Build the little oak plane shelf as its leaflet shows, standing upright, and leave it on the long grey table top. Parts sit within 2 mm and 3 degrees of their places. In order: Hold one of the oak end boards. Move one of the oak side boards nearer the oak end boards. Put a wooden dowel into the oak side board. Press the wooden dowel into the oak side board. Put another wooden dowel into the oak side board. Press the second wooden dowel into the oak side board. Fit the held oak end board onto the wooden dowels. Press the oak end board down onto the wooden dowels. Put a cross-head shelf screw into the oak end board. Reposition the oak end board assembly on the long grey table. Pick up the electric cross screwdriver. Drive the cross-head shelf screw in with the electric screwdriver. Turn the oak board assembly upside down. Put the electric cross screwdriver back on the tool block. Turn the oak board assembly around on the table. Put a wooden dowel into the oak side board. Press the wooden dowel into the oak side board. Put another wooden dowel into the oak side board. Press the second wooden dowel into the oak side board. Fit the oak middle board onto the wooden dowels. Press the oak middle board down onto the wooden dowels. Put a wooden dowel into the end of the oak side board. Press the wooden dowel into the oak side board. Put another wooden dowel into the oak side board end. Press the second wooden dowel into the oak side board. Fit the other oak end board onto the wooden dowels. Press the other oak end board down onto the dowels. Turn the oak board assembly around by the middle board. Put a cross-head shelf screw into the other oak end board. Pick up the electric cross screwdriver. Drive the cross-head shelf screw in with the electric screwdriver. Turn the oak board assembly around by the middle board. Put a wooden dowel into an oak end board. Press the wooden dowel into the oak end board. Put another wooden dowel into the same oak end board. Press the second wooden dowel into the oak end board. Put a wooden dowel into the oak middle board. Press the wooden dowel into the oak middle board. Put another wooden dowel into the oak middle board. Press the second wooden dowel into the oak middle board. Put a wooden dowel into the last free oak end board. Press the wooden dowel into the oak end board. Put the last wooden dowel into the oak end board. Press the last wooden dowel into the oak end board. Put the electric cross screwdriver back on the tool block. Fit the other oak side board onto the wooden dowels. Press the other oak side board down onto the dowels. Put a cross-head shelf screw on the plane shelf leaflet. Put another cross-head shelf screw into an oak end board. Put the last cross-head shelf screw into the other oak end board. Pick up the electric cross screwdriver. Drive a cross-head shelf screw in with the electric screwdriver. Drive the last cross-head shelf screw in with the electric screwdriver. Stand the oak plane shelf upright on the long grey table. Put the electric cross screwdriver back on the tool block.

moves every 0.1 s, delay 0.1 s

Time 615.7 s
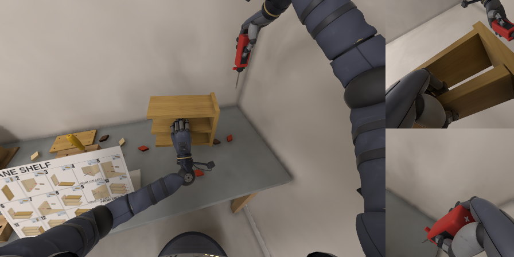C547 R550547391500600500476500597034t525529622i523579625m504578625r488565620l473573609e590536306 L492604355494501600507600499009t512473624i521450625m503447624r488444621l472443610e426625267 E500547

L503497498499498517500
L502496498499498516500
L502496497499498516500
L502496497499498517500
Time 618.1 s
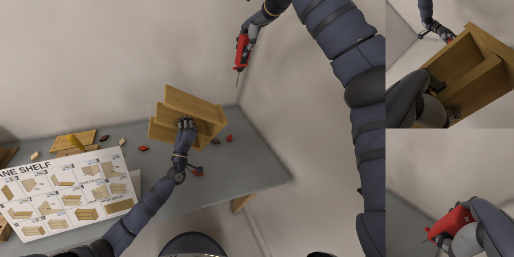C547 R550546391500600500476500597034t525529622i523579625m504578625r488565620l473573609e590536306 L494605355488501599450586493009t517471624i521448625m505447624r487446621l472447609e433633246 E500547

Lm500508496l502503499
hold
hold
hold
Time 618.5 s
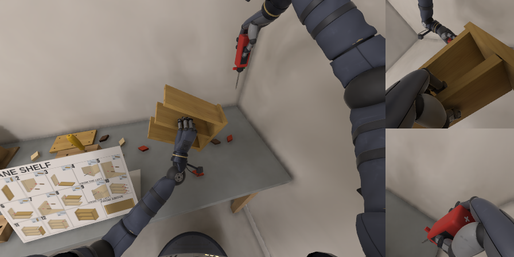C547 R550547391500600500476500597034t525529622i523579625m504578625r488565620l473573609e591536306 L494605355488501599450586493009t517471624i521448625m505447624r487446621l472447609e433633246 E500547

hold
hold
hold
L500496498e505501497
Le514503490
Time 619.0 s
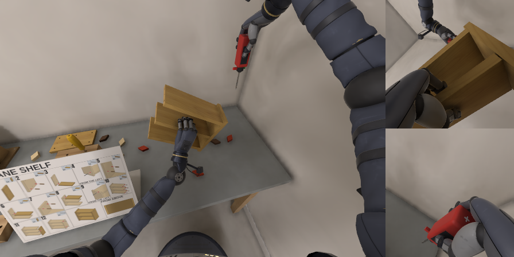C547 R550547391500600500476500597034t525529622i523579625m504578625r488565620l473573609e590536306 L494605355488501599450586493009t517471624i521448625m505447624r487446621l472447609e433633246 E500547

Le520504486
Lt509440458i497531481r500503499e521503486
Le521502487
Le520501488
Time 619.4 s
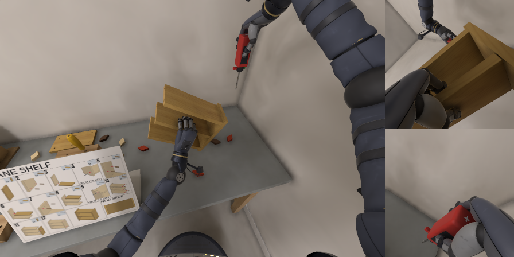C547 R550546391500600500476500597034t525529622i523579625m504578625r488565620l473573609e590536306 L494604355488501599450586493009t517471624i521448625m505447624r487446621l472448609e441634241 E500547

Le519500490
L500496498501499501500e515499492
L500496498501499503500e508500495
L500496498500499506500e503500497
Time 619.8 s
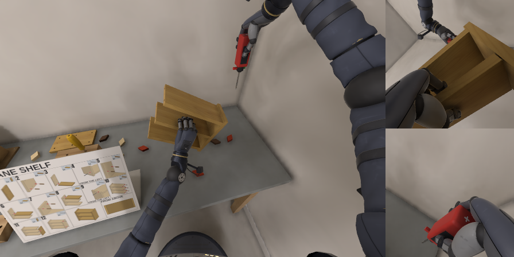C547 R549546391500600500476500597034t525529622i523579625m504578625r488565620l473573609e590536306 L494605355487501599449586493009t517471624i521448625m505447624r487447621l472447609e448635236 E500547

L501497498499499509500e501500497
L501497497499499512500t508440458m500507497r501503499
L501496497498499515500
L501496498498499517500
